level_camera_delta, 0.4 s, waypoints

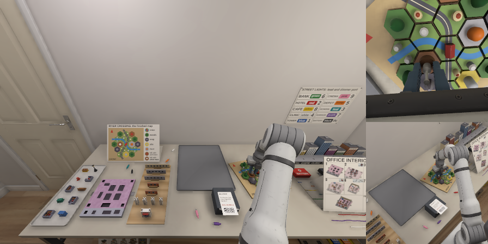R 481 716 561, 0 100 1, 96 0 -30, 21. Base. Camera 770, 0 50 87, 100 0 0

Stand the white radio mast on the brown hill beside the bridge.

R500485499 B500500500
